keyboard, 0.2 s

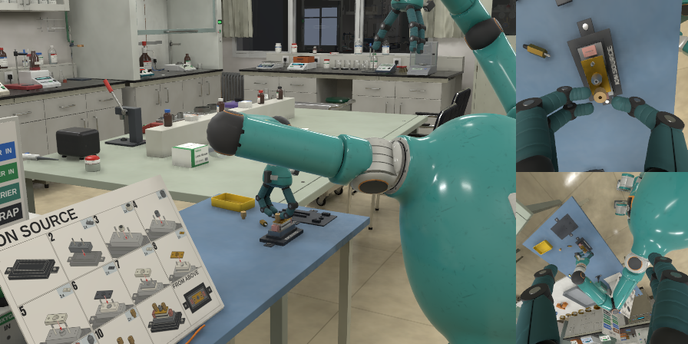R 342 60 1516, -23 97 -12, 48 1 -88, 126, tips 0 -75 146, 12 74 147, -12 74 147. L 46 503 1508, 0 100 0, 67 0 -75, 24, tips 0 21 130, 12 -22 131, -12 -18 130. Base. Camera 567, 0 24 97, 100 1 0

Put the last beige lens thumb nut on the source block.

L> x1
